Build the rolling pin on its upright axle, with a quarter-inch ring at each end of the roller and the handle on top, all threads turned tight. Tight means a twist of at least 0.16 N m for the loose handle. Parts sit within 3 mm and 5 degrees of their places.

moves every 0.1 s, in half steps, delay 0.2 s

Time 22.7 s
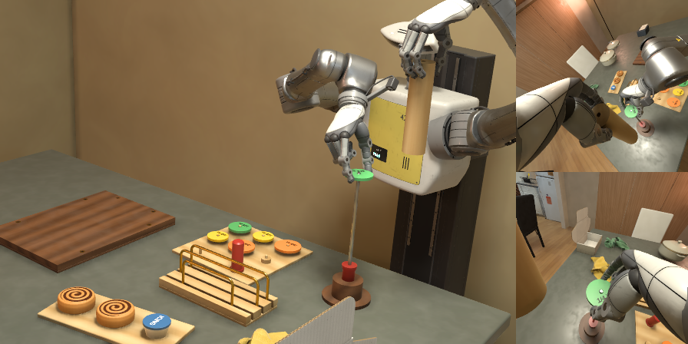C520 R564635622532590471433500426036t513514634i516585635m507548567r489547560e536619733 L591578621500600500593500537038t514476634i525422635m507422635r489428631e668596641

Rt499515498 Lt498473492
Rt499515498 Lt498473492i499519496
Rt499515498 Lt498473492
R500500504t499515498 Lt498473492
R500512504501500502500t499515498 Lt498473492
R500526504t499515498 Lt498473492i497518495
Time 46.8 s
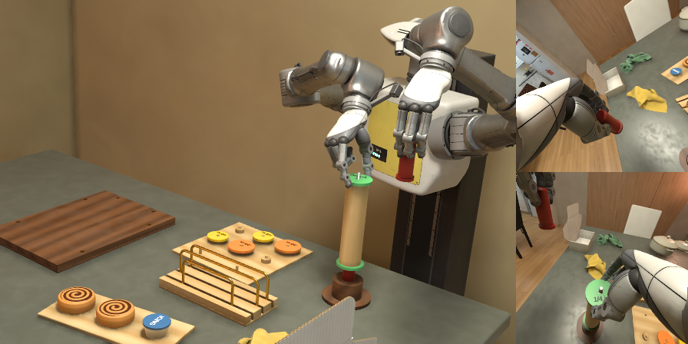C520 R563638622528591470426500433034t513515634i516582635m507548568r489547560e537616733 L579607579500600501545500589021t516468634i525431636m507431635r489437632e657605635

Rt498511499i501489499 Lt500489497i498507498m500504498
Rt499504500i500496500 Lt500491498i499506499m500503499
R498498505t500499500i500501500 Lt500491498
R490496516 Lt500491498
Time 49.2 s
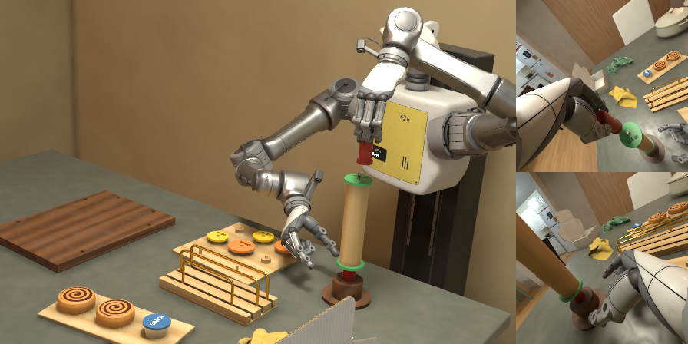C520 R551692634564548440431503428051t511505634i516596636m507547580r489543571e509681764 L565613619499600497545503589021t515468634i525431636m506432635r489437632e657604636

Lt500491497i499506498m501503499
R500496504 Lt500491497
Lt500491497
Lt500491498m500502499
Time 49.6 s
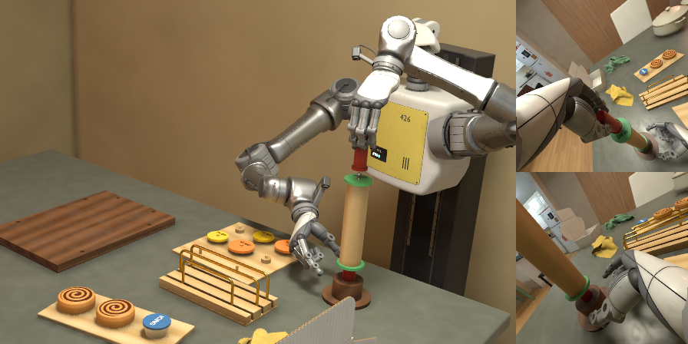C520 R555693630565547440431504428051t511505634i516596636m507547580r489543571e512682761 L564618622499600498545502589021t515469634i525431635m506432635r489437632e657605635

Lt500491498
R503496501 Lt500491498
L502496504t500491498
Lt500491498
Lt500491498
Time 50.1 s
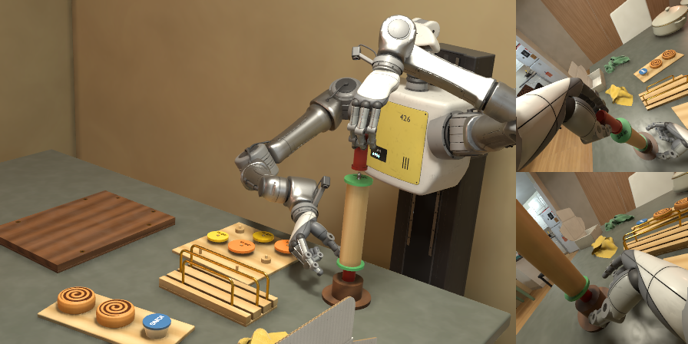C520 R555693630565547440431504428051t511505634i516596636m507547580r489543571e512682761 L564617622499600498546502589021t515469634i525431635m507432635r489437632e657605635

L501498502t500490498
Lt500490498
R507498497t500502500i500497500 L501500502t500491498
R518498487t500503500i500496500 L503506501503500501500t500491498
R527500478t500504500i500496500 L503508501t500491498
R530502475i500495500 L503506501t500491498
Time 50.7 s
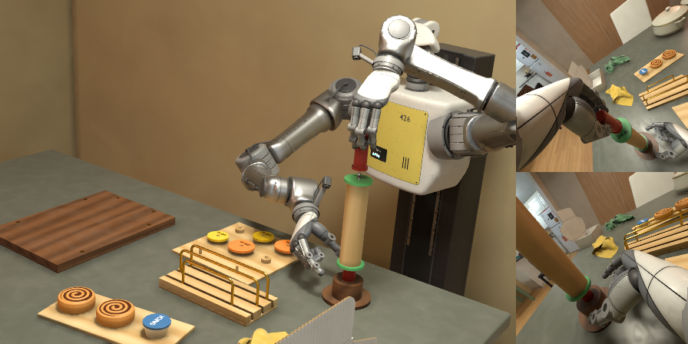C520 R556693629565547440431504428049t511506634i516595636m507547580r489543571e513681760 L564618622499600498546502589021t515469634i525431635m507431635r489437632e657605635

R529502477t500503500i500495500 L500506504t500491498
R525504482498502501500t500503500i500495500 L498506505t500491498
R517504490i500495500 L500508504t500491498
Rt500502500i500495500 L499510503501500502500t500491498
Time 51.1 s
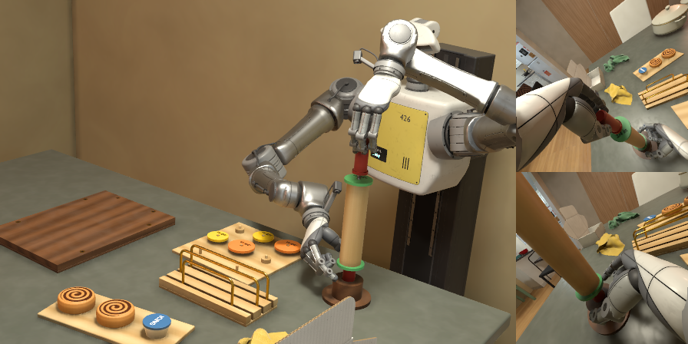C520 R562694624565547440431504428042t512509634i516589636m507547580r489543571e517681754 L565620622499600499546501589021t515469634i525431635m507431635r489437632e658606635

R501498502t500502500i500495500 L501508502t500491498
R499496503i500495500 L502502504500500500500t500491498
Rt500502500i500495500 Lt500491498
Rt500502500i500494500 Lt500491498
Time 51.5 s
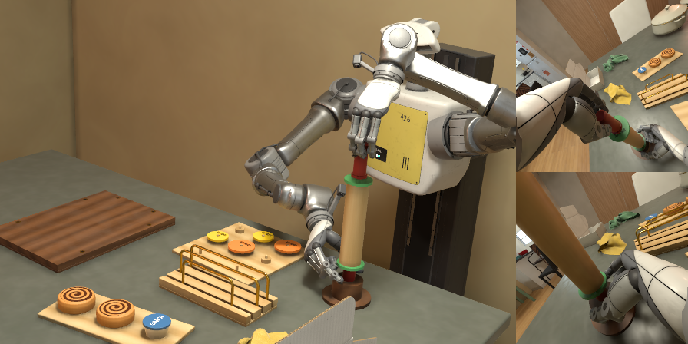C520 R563694622564547439430503428037t512512634i516583636m507547580r489543571e519681753 L564622622498600500546501589021t515469634i525431635m507431635r489437632e659607634

Rt500503500i500494500 Lt500491498
Rt501503500i500494500 Lt501489497i499507498
Rt501504500i500494500 Lt501488497i499508498m500503499
Rt501504500i500494500 Lt501486496m500504499
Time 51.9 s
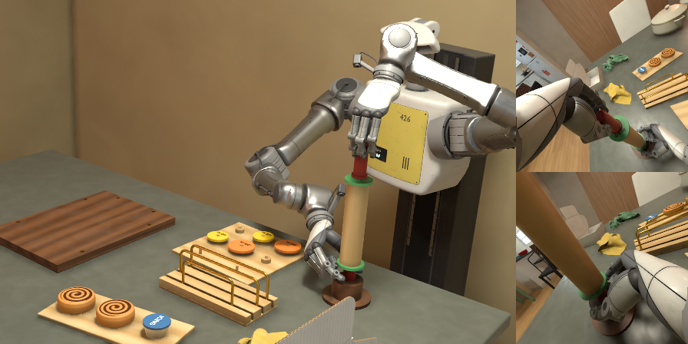C520 R563694622564547439430503428031t513514634i516576636m507547580r489543571e519681753 L564622622498600500546501589021t515469634i525431635m507431635r489437632e659607634

Rt501505500i500494500 Lt500491498i499506499m500503500
Rt501505500i500494500 Lt501490497i499507498
Rt501505500i500498500 Lt500491498
Rt501505500 Lt501489497
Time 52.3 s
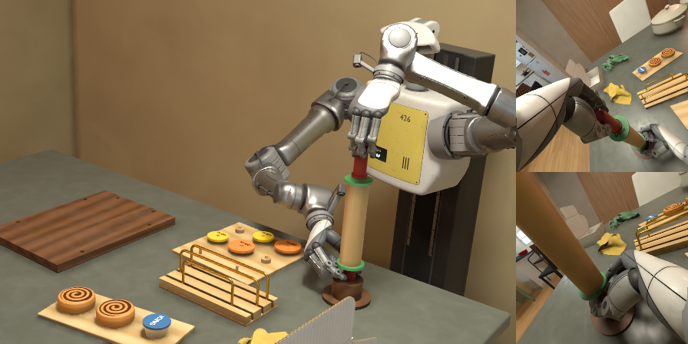C520 R563694622564547439430503428023t513519634i516570636m507547580r489543571e519681753 L564622622498600500546501589021t515468634i525431636m507431635r489437632e659607634

Rt501505500 Lt501487497i499508498m499503499
Rt501505500 Lt501486496
Rt501505500 Lt501486496m500504498
Rt500501500i500497499 Lt501487496
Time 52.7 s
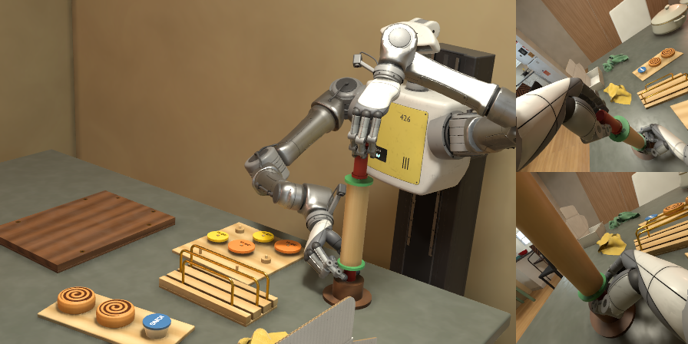C520 R563694622564547439430503428016t514525634i517569636m507547580r489543571e519681753 L565622622498600500546501589021t515468634i525431636m506432635r489437632e659607634

Rt500505499i501492498m500500499 Lt501487496i498509497
Rt501511497i502487496m500500496r500500497 Lt501487497
Rt501515496i502485495 Lt501487497
Rt501515496m500500497r500500497 Lt501488497i499508498m500503499
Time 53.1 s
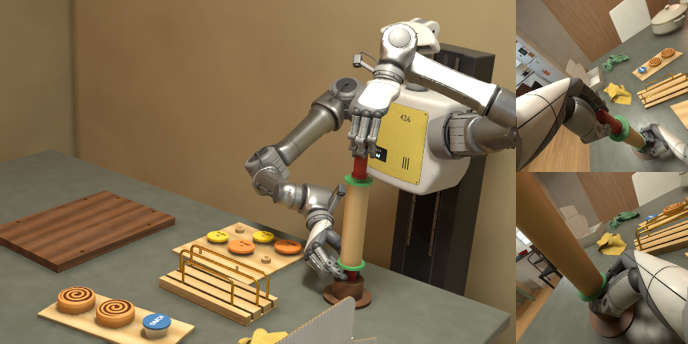C520 R563694622564547439430503428014t515527634i517567636m507547579r489543571e519681753 L564622622498600500546501589021t515468634i525431635m507432635r489437632e659607634

Rt501515497i502485496m500500497r500500497 L499498503500510500500t501487497i499509498
Rt501514497m500500497r500500497 L499498503500522500500t501487497
Rt501515497m500500497r500500497 L501500502500536500500t501487497m500504499
Rt501515496m500500497r500501497 L502500504500550500500t501487497i499509497
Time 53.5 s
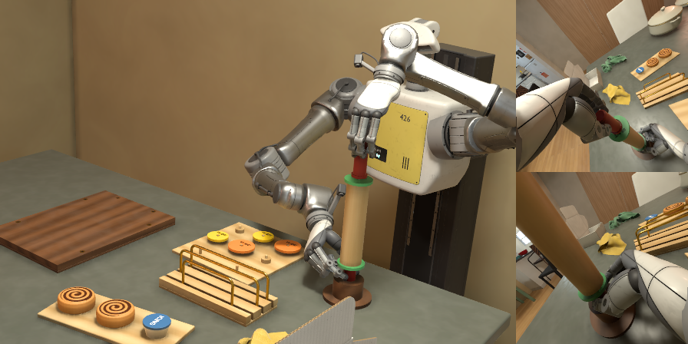C520 R563694622564547439430503428013t515528634i517566636m507547575r489543566e519681753 L564622622499600500550501587021t515468634i525431636m507432635r489437632e659608634

Rt501515496m500500497r500501497 L499500503500566500500t501487497
Rt501515496m500500497 L499500503500580500500t501487496e531514501
Rt501515496m500500497r500501498 L499500503503592496500t501487496
Rt501515496m500501497 L498500501504602489500t501487496
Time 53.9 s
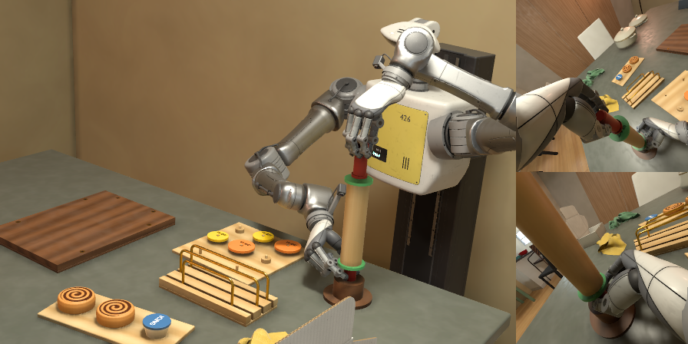C520 R563694622564547439430503428013t515527634i517566636m507548571r489544563e519681753 L564622622499600500580500559021t515468634i525431635m507432635r489437632e665610634

Rt501515496r500501499 L495500503503606483500t501487497
Rt501515496r500502499 L493500508499608480500t501486497m500503499
Rt501515496i502486495 L495498509495608480500t501486496i499508498
Rt501515496 L498498510491610482500t501485496i499507498e397492502
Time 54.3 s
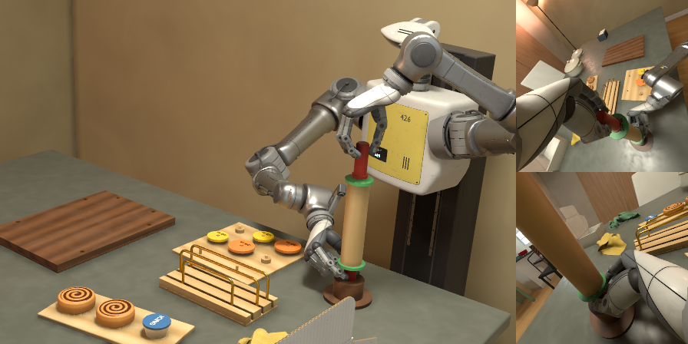C520 R563694622564547439430503428014t515527634i517566636m507549568r489545561e519681753 L564622622509600499599491489021t515469634i525432635m507432635r489437632e661612633

Rt501515496 L501500511488608484500t501485496e413472513
Rt501515497 L502500513483608484500t501485496e430448525
Rt501515497i502487496 L505498511481608487500t501486496e448436529
Rt501516496 L506496508480608492500t501485496e464438531
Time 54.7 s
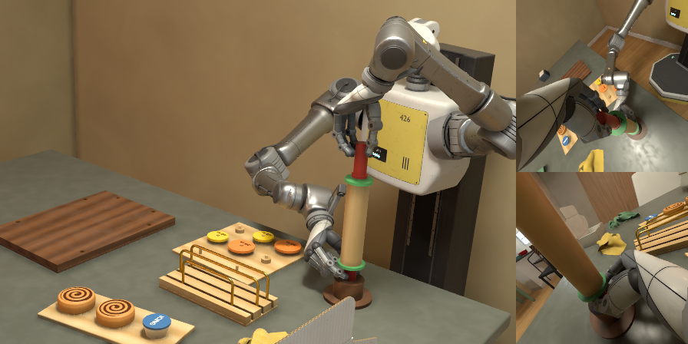C520 R563694622564547439430503428014t515527634i517565635m507549568r489547560e519681753 L564622622513598482560478423022t515470635i525432635m507432635r489437632e643610634

Rt501516496 L509496505485608496500t501485496e477442531
Rt501516496 L509498505490608498500t501484496e484434536
Rt501515496 L507498501496606500500t501484496e487430542
Rt501515496 L506498499497606499500t501484496e487434542
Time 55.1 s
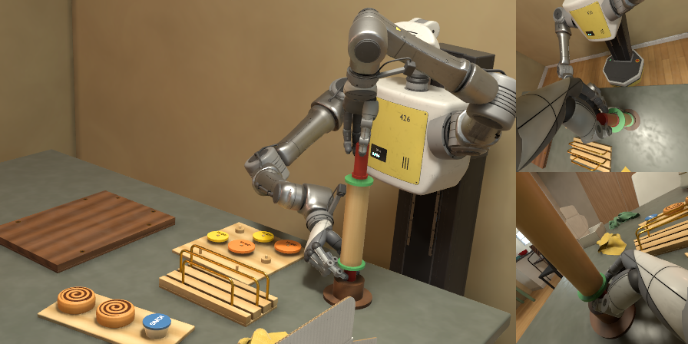C520 R563694622564547439430503428014t515527634i517566636m507549568r489547560e519681753 L564622622495594468487467406023t515471635i525432635m507431635r489437632e637597640

Rt501515496 L505498497497602499500t502484496e490450536
Rt501515496 L504498498496594502500t502484496e496466524
Rt501515496 L502498499496574502500t502484496e500482513
Rt501515496 L502498499496554502500t502484496
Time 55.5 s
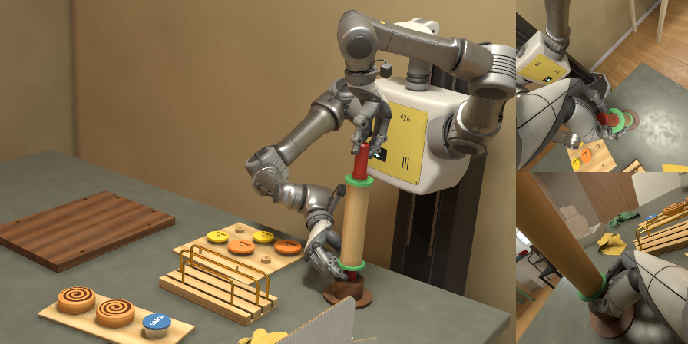C520 R563694622564547439430503428014t515528634i517566636m507549568r489547560e519681753 L565622622474594480426467441023t515471635i525432635m507431635r489437632e636583648

Rt501515496 L501498502498532501500t502484496e498500501
Rt501515496 L499498503498514501500t502484495
Rt501515496 Lt502484496i499506499
Rt501515496 Lt502484495
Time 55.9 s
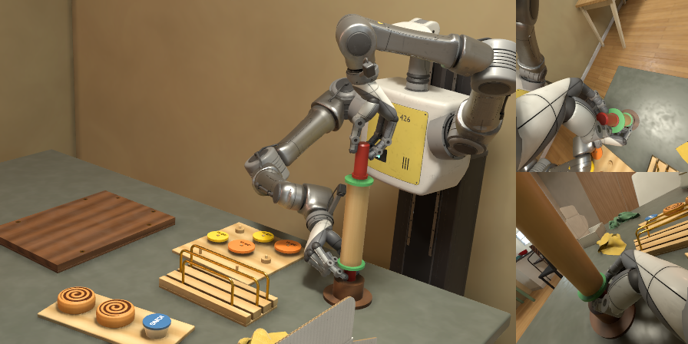C520 R563694622564547439430503428014t515528634i517566636m507549568r489547560e519681753 L565622622469594490410467470023t515471635i525432635m507431635r489437632e637580650

Rt501515496 Lt502485496
Rt501515496 Lt501493498i499503499m500502499
Rt501515496 L500498504499498503500t500501500i500500499m500501500
Rt501515496 L500498504499486503500m500499500r500499500
Rt501515496 L500498504499470503500i500499500
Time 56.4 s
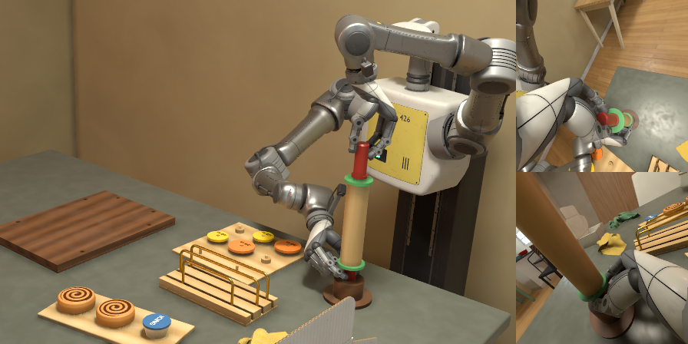C520 R563694622564547439430503428014t515528634i517566636m507549568r489547560e519681753 L565622622469594490410467471024t515471635i525431635m506431635r489437632e636580650

Rt501515496 L499498507498446501500t500500499m500498500r500498500
Rt501515496 L497498508498424501500t500501500i500498500m500497500r500497500e486492509
Rt501515496 L497498508500408500500t499505500i500494500m500494500r500493500
Rt501515496 L495496509500396500500t499507500i500489500m500492500r500491500e490488511
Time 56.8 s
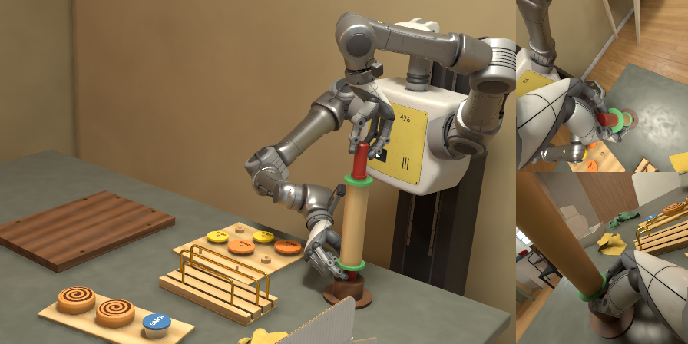C520 R563694622564547439430503428014t515528634i517566636m507549568r489547560e519681753 L565622622473594480423466446028t515473634i525430635m507429635r489435632e636580650

Rt501515496 L494498507500388500500t499505500i500492501r500490500e496488511
Rt501515496 L494496505498388501500t500502499r500491500e502488510
Rt501515496 L493496503499388503500t500499500
Rt501515496 L495498503501388502500t500499500
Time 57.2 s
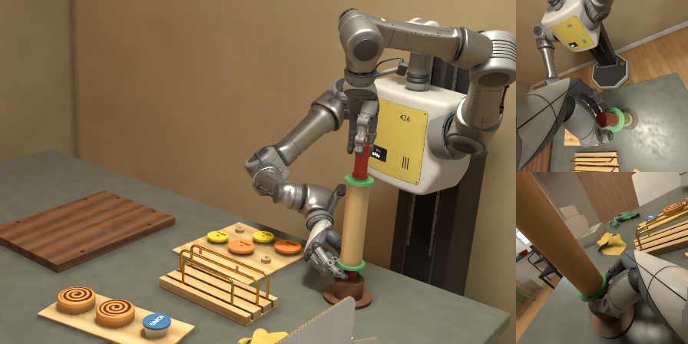C520 R563694622564547439430503428014t515528634i517566636m507549568r489547560e519681753 L564622622495594466483466408043t514479634i525420636m507421635r489424632e635577653

Rt501515496 L496498500501388502500e530508488
Rt501515496 L495498498498388501500e534514484
Rt501515496 L496498497498388501500
Rt501515496 L498498496499388503500
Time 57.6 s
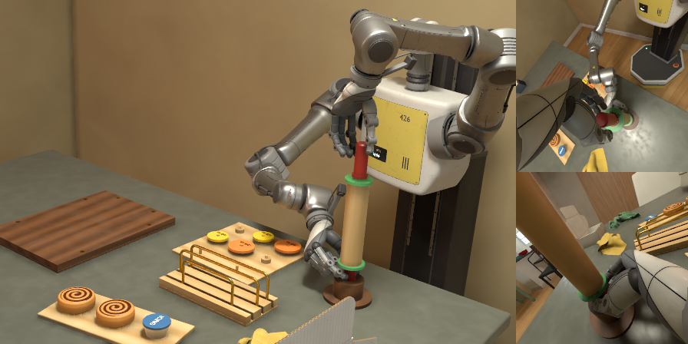C520 R563694622564547439430503428014t515528634i517566636m507549568r489547560e519681753 L564622622522594473557465426042t514478634i525420636m507420635r489420632e640575653

Rt501515497 L498496496499388503500e531492505
Rt501515497 L501496497498388501500
Rt501515496 L503498496498388501500e520492506
Rt501515496 L503498496498388501500e517494503
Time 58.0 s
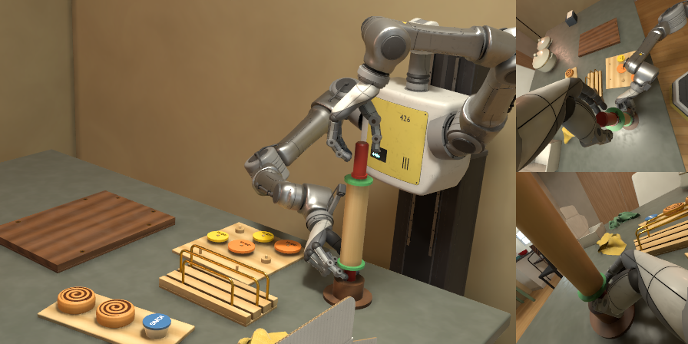C520 R563694622564547439430503428014t515527634i517566636m507549568r489547560e519681753 L564622622535594498593465492042t514478634i525420636m507420635r489420632e648574653

Rt501515496 L505498496498388501500e508496503
Rt501515496 L505498497498388501500e500494504
Rt501515496 L506498499497388499500e494500501
Rt501515496 L507498501499388498500
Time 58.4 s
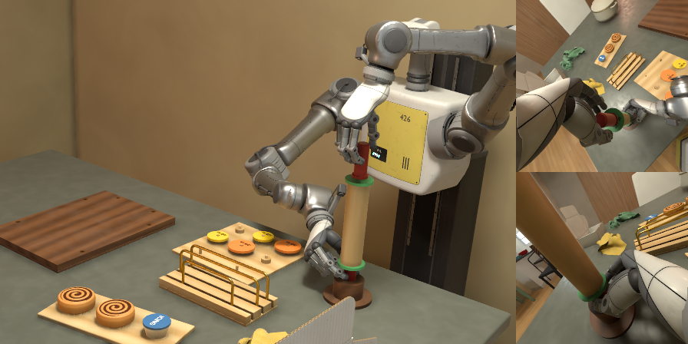C520 R563694622564547439430503428014t515528634i517566636m507549568r489547560e519681753 L564622621525594525568465564042t514478634i525420636m507420635r489420632e653572655

Rt501515496 L508500503500388500500e475496503
Rt501515496 L509498505499388498500
Rt501515496 L509498505499388498500e462492509
Rt501515496 L507496506499388498500e456492510
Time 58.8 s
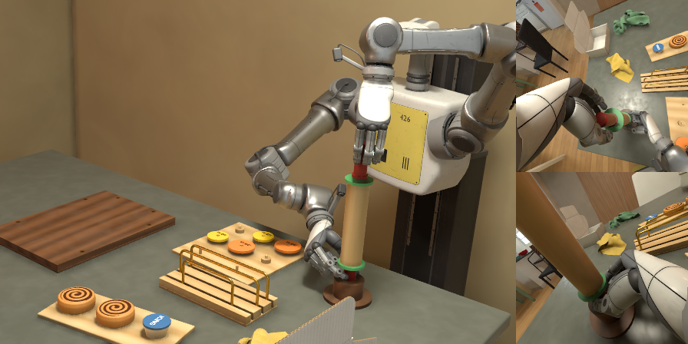C520 R563694622564547439430503428014t515528634i517566636m507549568r489547560e519681753 L564622622498594535498465594042t514478634i525420636m507420635r489420632e652571656

Rt501515496 L508498507499388498500e451488514
Rt501515496 L507500510501388497500e446484521
Rt501515497 L505498511501394497500e445486524
Rt501515496 L502498510501404497500e448490520
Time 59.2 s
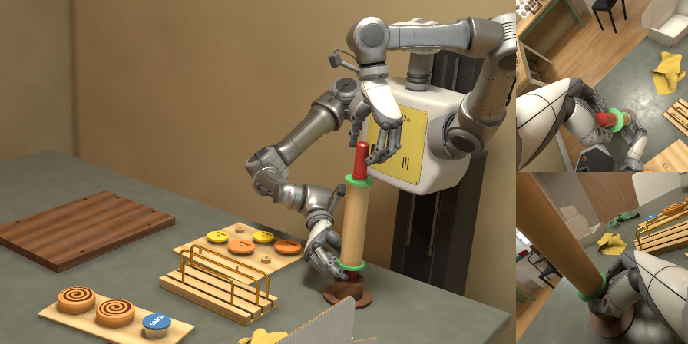C520 R563694622564547439430503428014t515528634i517566636m507549568r489547560e519681753 L565622621473594522430465561042t514478634i525420636m507420635r489420632e645568659

Rt501515496 L502496508499424498500e459496515
Rt501515496 L502496508499444498500e468498511
Rt501515497 L501498506500466500500
Rt501515497
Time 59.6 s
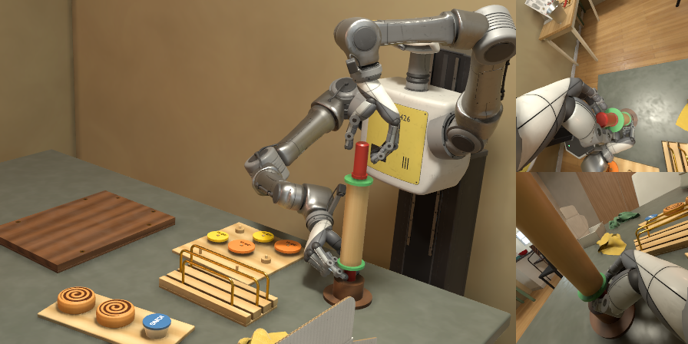C520 R563694622564547439430503428014t515528634i517566636m507549568r489547560e519681753 L565622622465594502407465507042t514478634i525420636m507420635r489420632e637565664

Rt501515496
Rt501515496
Rt501515496
Rt501515496
Rt501515496
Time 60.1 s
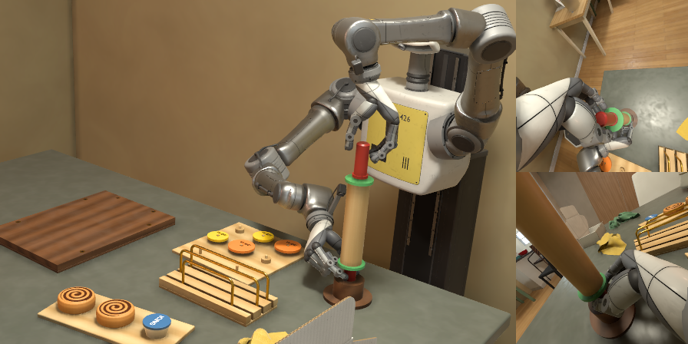C520 R563694622564547439430503428014t515528634i517566636m507549568r489547560e519681753 L565622622465594498406465497042t514478634i525420636m507420635r489420632e635565665

Rt501515496 L501498506
Rt501515496
Rt501515496
Rt501515496
Rt501515496
Rt501515496 Lt501497500i499504500m500502500r500503500
Rt501515496 L502496504t501493500i499508500m500506500r500507500
Rt501515496 Lt502491500i500511499m500509500r500510500
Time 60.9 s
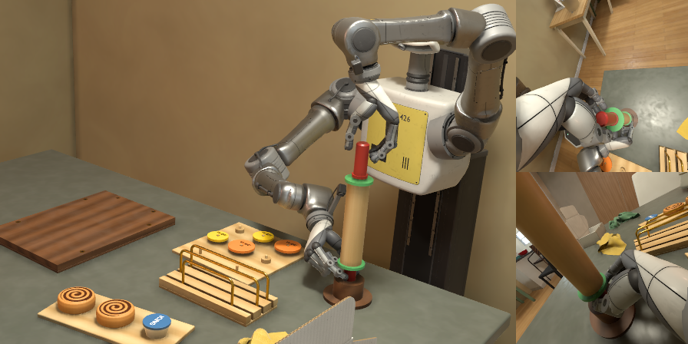C520 R563694622564547439430503428014t515528634i517566636m507549568r489547560e519681753 L565622622465594499406465497042t514478634i525420636m507420635r489420632e635565665

Rt501515497 L502496504t502490500i500511499m500511500r500511500
Rt501515497 Lt502490500i500506500m500510500r500506500
Rt501515496 Lt500497498i499503499m500499499
Rt501515496 L501498502502504499500t501491497i499504498
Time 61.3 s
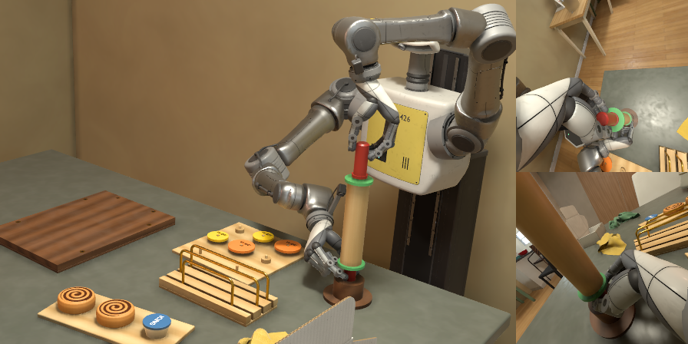C520 R563694622564547439430503428014t515528634i517566636m507549568r489547560e519681753 L565622622465594499406465497025t515471635i525429636m507430636r489432632e635565665

Rt501515496 L501498502500520500500t501490497i499505498m500499498
Rt501515496 L500498500500542500500t501490497i499508498m500503499r500502500
Rt501515496 L500498500500566500500t501490498i499509498
Rt501515496 L499498498500586500500t500491498e526512481
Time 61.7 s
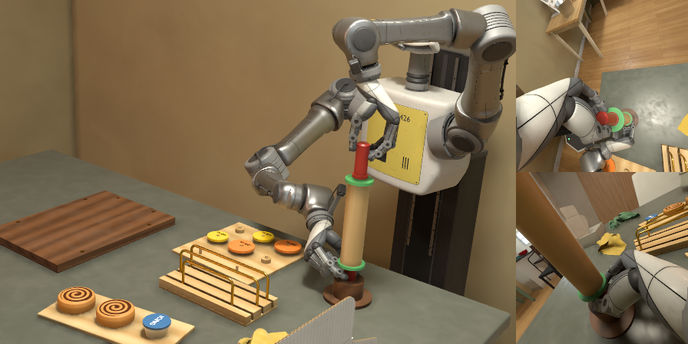C520 R563694622564547439430503428014t515528634i517566636m507549568r489547560e519681753 L565622622466594502406465507025t515469634i525428636m507429635r489433632e635565664

Rt501515496 L498498496498600501500t500491498
Rt501515496 L496498497499608503500t501489498
Rt501515496 L496498500501612502500t501487497i499509498e539526470
Rt501515496 L494498501501612502500t501486496i499510497m500503499
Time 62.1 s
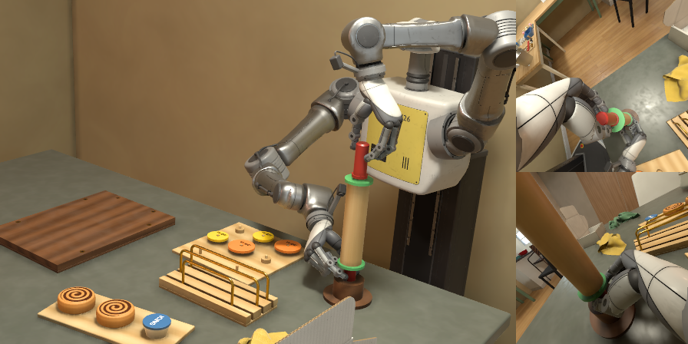C520 R563694622564547439430503428014t515528634i517566636m507549568r489547560e519681753 L565622622475594523430466563024t515470634i525429636m506429635r489435632e642567660

Rt501515496 L492498502499612503500t501486496e532528474
Rt501515496 L493498503501612502500t501486496e527530474
Rt501515497 L494498505501612502500t501486496e521530474
Rt501515496 L494498505501612502500t501486496e514532473
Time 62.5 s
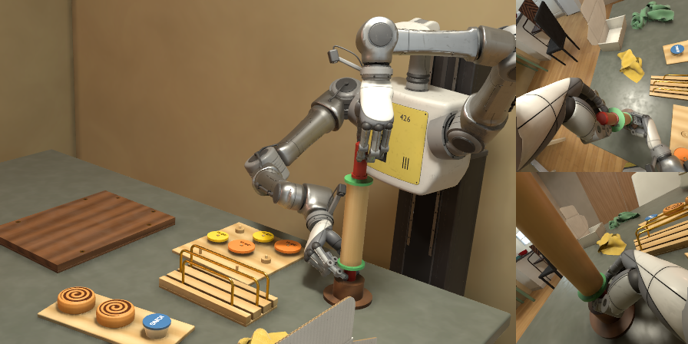C520 R563694622564547439430503428014t515528634i517566636m507549568r489547560e519681753 L564622622500594534499466594024t515469634i525429636m507429635r489435632e650573655

Rt501515496 L494498507501612502500t501486496e506532475
Rt501515496 L495498509503612501500t500487496m500504499e498530477
Rt501515496 L496498511503612501500t500487497e488526479
Rt501515496 L497498512503614501500t500487497e481526483
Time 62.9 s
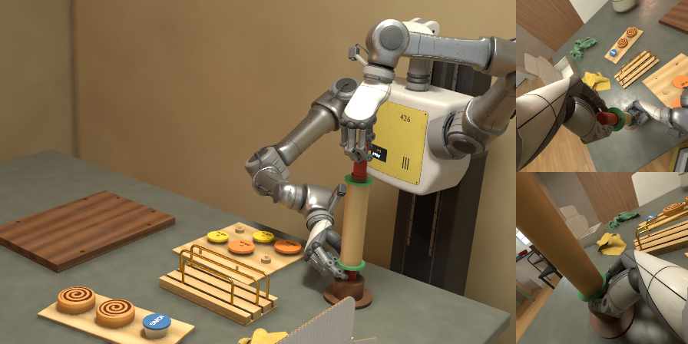C520 R563694622564547439430503428014t515527634i517566636m507549568r489547560e519681753 L564622622526594523569465564024t515469634i525429636m507429635r489435632e654579650

Rt501515496 L499498512502612499500t500486497e473526484
Rt501515496 L501498511500612500500t500486497e465524483
Rt501515496 L502498510500614500500t500486497e460522486
Rt501515496 L505498511502612499500t500486496e457520489
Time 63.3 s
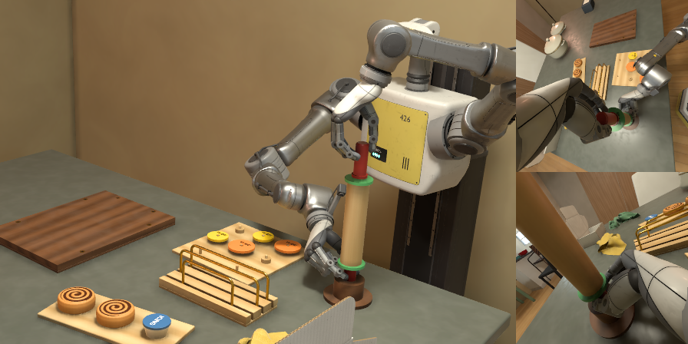C520 R563694622564547439430503428014t515527634i517566636m507549568r489547560e519681753 L564622622534594497593465492024t515469634i525429635m507429635r489435632e652584646

Rt500515496i502486495 L505498511501612497500t500487496e452518492
Rt500515496 L506498508499614498500t500487496e450516493
Rt500515496 L507498506499614498500t500487496e454516496
Rt500515497 L509498505499612498500t500487496e458516496
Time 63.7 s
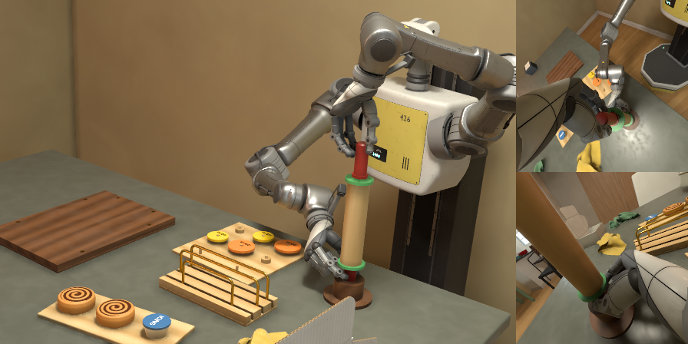C520 R563694622564547439430503428014t515527634i517566636m507549568r489547560e519681753 L564622623520594472557466425024t515469634i525429635m507429635r489435632e645588644

Rt500515496 L509498505499612498500t500486497e461514497
Rt500515496 L508498503498612496500t500486497e467500505
Rt500516496 L507498501498612496500t500486497e475470523
Rt500515496 L507498501496610497500t500486496e485452534
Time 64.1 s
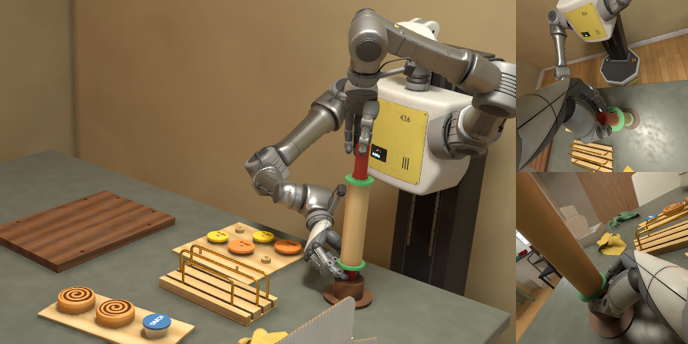C520 R563694622564547439430503428014t515527634i517566635m507549568r489547560e519681753 L565622623492594467482466408024t515470634i525430635m507430635r489435632e639591643

Rt500515496 L506498499497602499500t500486496i499509498e490458531
Rt500515496 L505498497497588499500t500486496e494472520
Rt500515496 L504498498497566499500t500486496e496484511
Rt500515496 L503498501497546499500t500487497
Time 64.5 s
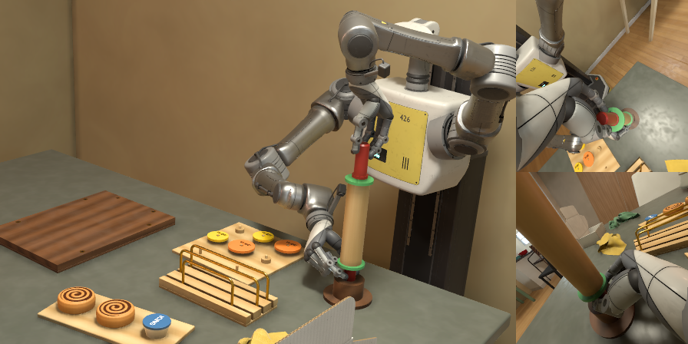C520 R563694622564547439430503428014t515527634i517566635m507549568r489547560e519681753 L565622623471594481423466447024t515470634i525429636m507429635r489435632e637583648

Rt500515496 L501498502498522501500t499491498i499507498m500503499
Rt500515496 Lt499491498
Rt500515496 L499498503500500500500t499491497
Rt500515496 Lt499490497
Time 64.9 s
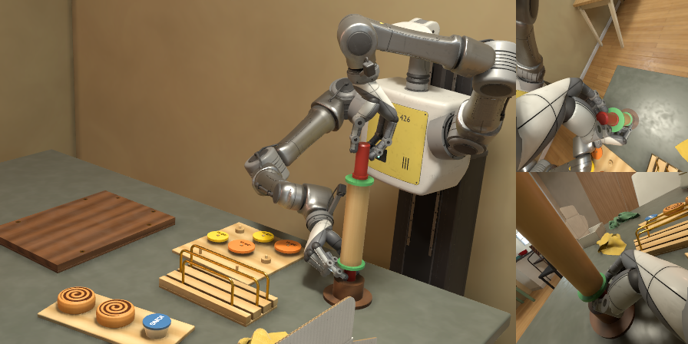C520 R563694622564547439430503428014t515527634i517566635m507549568r489547560e519681753 L565622622467594489411466471024t515470634i525430636m507430635r489435632e638581649

Rt500515496 Lt499490497
Rt500515496 Lt500493499i499504499m500501500
Rt500515496 Lt500498500i500501500
Rt500515496 L500498504498494501500t500501500i500499500m500499500
Rt500515496 L500498504498478501500r500499500
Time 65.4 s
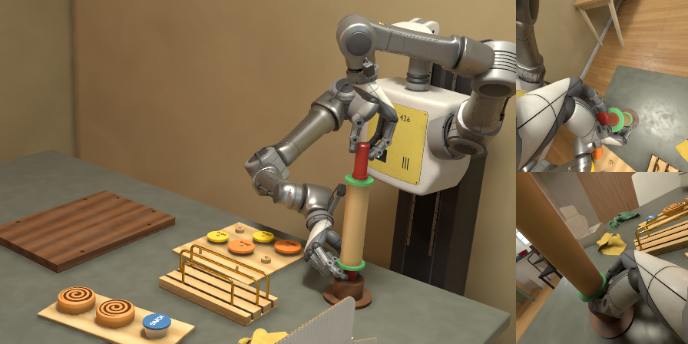C520 R563694622564547439430503428014t515527634i517566635m507549568r489547560e519681753 L565622622468594490411466470025t515470634i525429636m506430635r489435632e637581649

Rt500515497 L499498507500460500500t500501500i500499500m500498500r500498500e488492508
Rt500515497 L499498507500436500500i500499500m500498500r500498500
Rt500515497 L497496508498416501500t499503500i500496500m500496500r500496500
Rt500515496 L497498508500400500500t499506500i500492500m500493500r500490500e489492510
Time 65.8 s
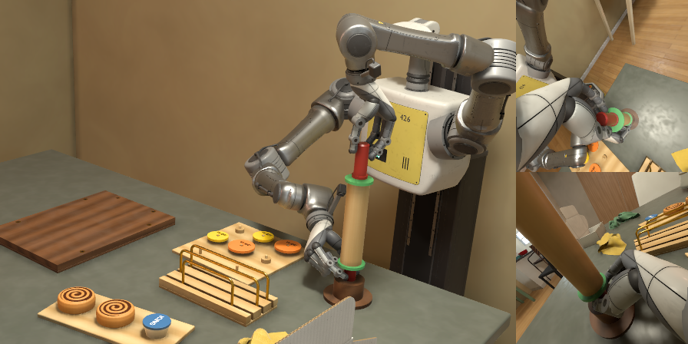C520 R563694622564547439430503428014t515527634i517566635m507549568r489547560e519681753 L565623622471594483419466452028t515472634i525428636m506428635r489433632e637580650

Rt500515496 L494498507501392502500r500488500
Rt500515496 L494496505500388500500i500496500r500490500e499488512
Rt500515496 L495498504500388500500e505486511
Rt500515496 L493496503498388501500
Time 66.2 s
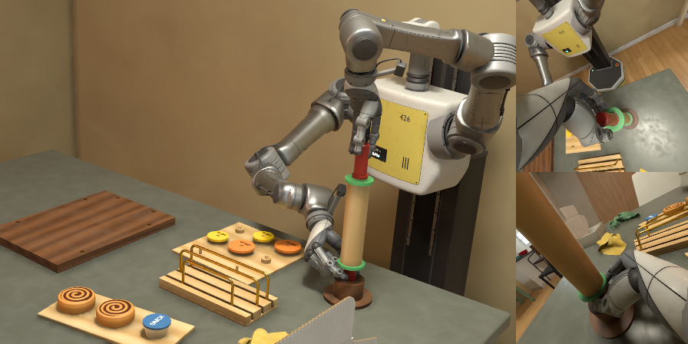C520 R563694622564547439430503428014t515527634i517566635m507549568r489547560e519681753 L564623623491594467474465410041t514478634i525420636m507421635r489422632e636578652

Rt500515496 L494496501499388503500e524500495
Rt500515496 L496498500501388502500e532508487
Rt500515496 L496498497501388502500
Rt500515496 L496498497498388501500r500501500e532500498
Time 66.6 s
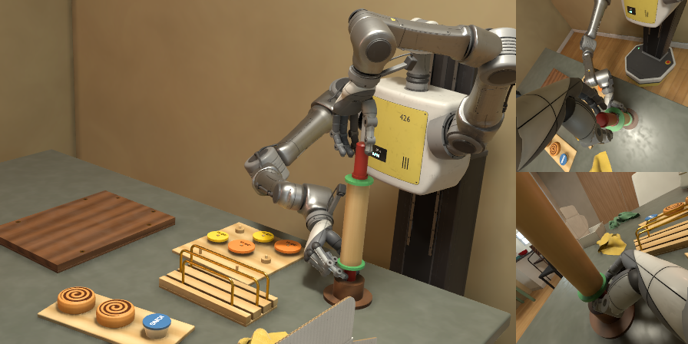C520 R563694622564547439430503428014t515527634i517566635m507549568r489547560e519681753 L564622623519594471549465420042t514478634i525420636m507421635r489419632e640575653

Rt500515497 L496496497498388501500
Rt500515496 L500498496499388503500e530494503
Rt500515496 L502496495498388501500
Rt500516496 L505498496498388501500e520490508
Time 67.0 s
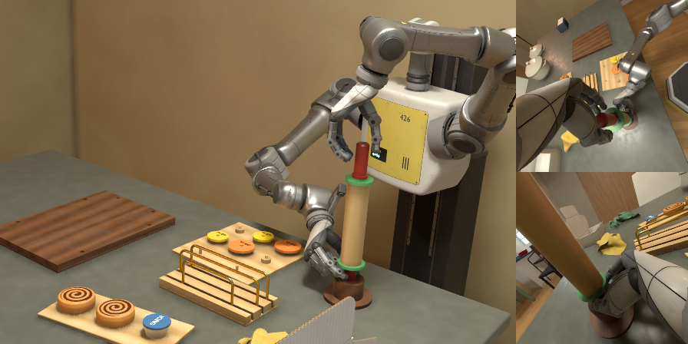C520 R563694622564547439430503428014t515527634i517566635m507549568r489547560e519681753 L564622622535594495592465483042t514478634i525420636m507421635r489420632e647575653

Rt500515496 L504498498498388501500e514498502
Rt500515497 L505498497498388501500e507500501
Rt500515496 L505498497497388499500e497496504
Rt500515496 L506498499497388499500e489498501
